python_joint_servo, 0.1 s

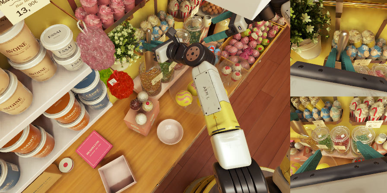R joints 52 15 -13 74 47 67 -79, 511 -638 358, 75 2 -67, 3 -100 0, 110. L joints -52 56 5 38 -58 44 46, 718 -451 377, 85 -32 -42, -41 -90 -15, 16. Camera 448 10 934, 28 -38 -88, -89 -44 -9
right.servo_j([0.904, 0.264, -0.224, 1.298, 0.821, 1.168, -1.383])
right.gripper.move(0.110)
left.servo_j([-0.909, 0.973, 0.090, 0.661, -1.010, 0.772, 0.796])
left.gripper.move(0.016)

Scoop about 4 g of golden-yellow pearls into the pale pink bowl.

right.servo_j([0.905, 0.265, -0.224, 1.297, 0.821, 1.169, -1.383])
left.servo_j([-0.894, 0.955, 0.097, 0.682, -0.991, 0.758, 0.833])
left.gripper.move(0.000)
